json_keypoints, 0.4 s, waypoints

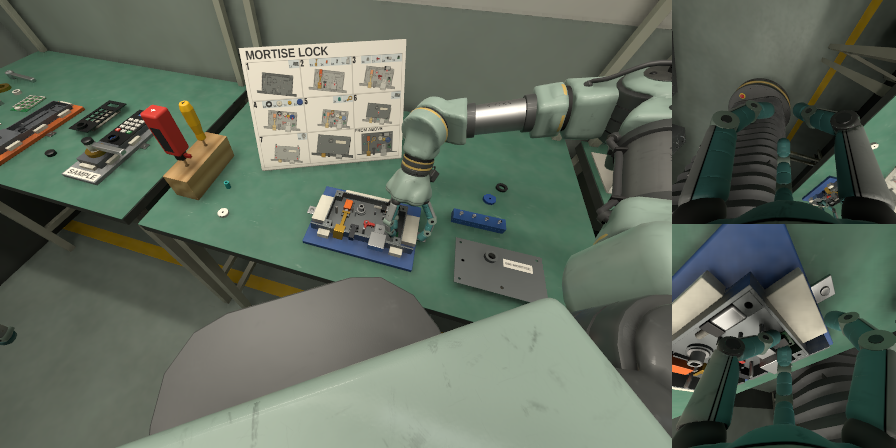R 374 -256 34, -27 19 -94, -96 7 28, 41, tips 0 -13 146, 50 29 147, -12 7 146. L 301 427 170, 0 0 -100, 94 33 0, 41, tips 0 21 147, 18 -11 147, -37 -22 146. Base. Camera 93 -20 539, 54 -17 -82, -29 -96 0
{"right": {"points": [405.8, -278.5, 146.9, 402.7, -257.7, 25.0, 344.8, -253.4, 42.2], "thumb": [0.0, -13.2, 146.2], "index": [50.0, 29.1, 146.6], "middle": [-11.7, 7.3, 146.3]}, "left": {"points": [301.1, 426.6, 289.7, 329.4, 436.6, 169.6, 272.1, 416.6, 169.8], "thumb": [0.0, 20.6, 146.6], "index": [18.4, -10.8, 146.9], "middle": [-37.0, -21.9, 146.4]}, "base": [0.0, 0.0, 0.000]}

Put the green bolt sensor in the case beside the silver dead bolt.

{"right": {"points": [406.0, -277.9, 146.0, 402.9, -257.1, 24.0, 345.0, -252.8, 41.2], "thumb": [0.0, -14.0, 147.0], "index": [50.2, 29.3, 146.6], "middle": [-11.7, 6.3, 146.3]}, "left": {"points": [301.1, 426.7, 289.6, 329.3, 436.7, 169.6, 272.1, 416.7, 169.7], "thumb": [0.0, 20.5, 146.6], "index": [19.1, -10.8, 147.2], "middle": [-37.1, -22.0, 146.3]}}
